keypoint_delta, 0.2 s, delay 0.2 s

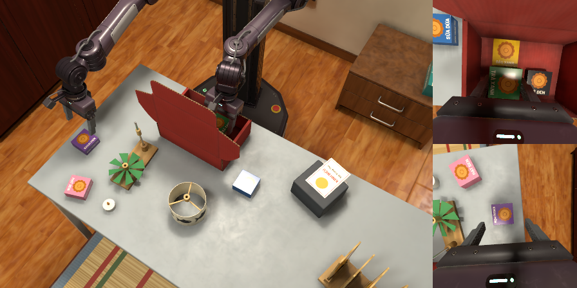R -450 1108 720, -14 97 -19, -82 0 58, 88. L -13 1141 729, -14 97 -22, -84 0 55, 63. Base. Camera 1205, -2 87 50, 100 2 0

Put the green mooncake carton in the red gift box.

R500500500 L498540498510502501497502509 B500500500
